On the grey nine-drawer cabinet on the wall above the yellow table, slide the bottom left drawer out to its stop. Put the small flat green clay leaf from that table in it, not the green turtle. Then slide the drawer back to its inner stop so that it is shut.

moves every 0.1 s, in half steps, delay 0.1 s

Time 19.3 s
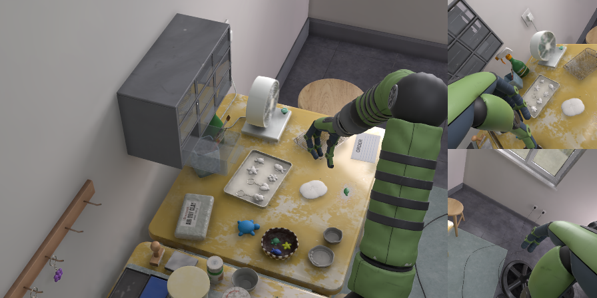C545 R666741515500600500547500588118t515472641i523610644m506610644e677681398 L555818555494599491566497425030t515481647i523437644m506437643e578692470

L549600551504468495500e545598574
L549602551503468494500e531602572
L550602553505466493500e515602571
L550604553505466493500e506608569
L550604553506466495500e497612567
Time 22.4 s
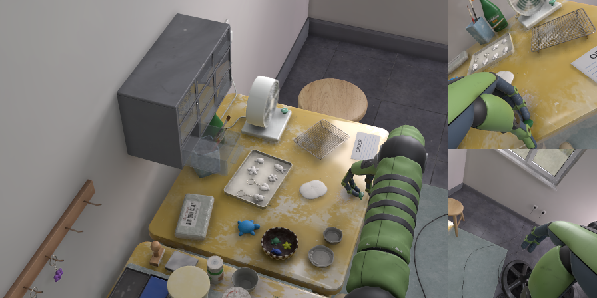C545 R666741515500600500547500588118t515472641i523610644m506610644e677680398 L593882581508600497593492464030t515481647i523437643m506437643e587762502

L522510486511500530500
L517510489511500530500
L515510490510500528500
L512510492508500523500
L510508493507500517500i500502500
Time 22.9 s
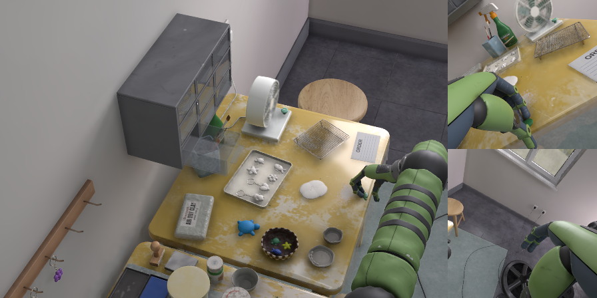C545 R666741515500600500547500588118t515472641i523610644m506610644e677680398 L596883580487599505592514464031t515481647i523435644m506437643e599769498

L506506495503500510500
Li500503500
Li500504499
Li500505499
hold
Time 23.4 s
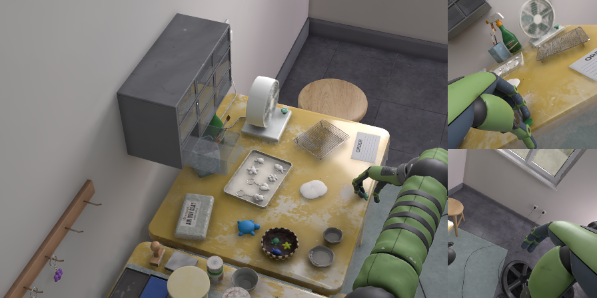C545 R666740515500600500547500588118t515472641i523610644m506610644e677680398 L596884579480598508591521465031t515481647i523435644m506437643e602774496

L500504496i500505499
L502502495t500495500i500507500m500504500
L503502494i499506500
L506500495t500495500i499506500m500504500
Lt500495500i499507499m500505500
L502502495t500495500i500507499
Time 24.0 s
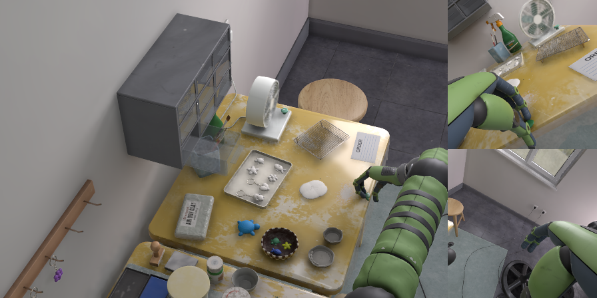C545 R666740515500600500547500588118t515472641i523610644m506610644e677680398 L596883579480598508591521465023t515477647i523438645m506441643e602774496

Lt500495499i500507499m500505500
Lt500496499i500506499m500505500
Lt500495499i499506499
Lt500499500i499501500m500499500
Lt500497500i499502499m500500499
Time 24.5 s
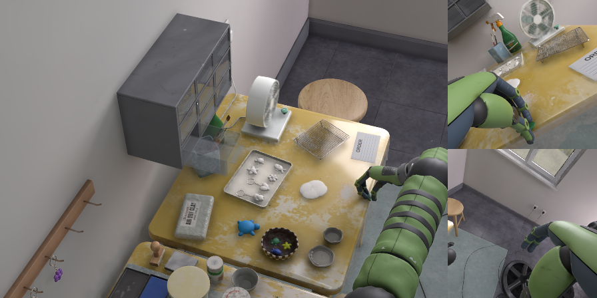C545 R666740515500600500547500588118t515472641i523610644m506610644e677680398 L596883579480598508591521465010t515470646i524444644m506446644e602773496

L501504497500500500500
Lm500502500
hold
Lm500501500
hold
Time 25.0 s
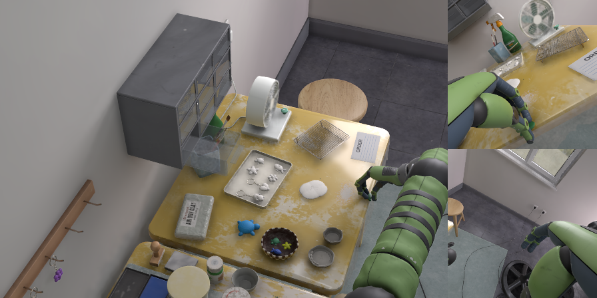C545 R666740515500600500547500588118t515472641i523610644m506610644e677680398 L597883579480598508591521465010t515470646i523444643m506446643e603774495

L498494496t500498500i500502500
L498486496i500501500e504486498
L491472500t500499500e506476499
L484462504t500498500m500501500e502464504
L477454508i500501500
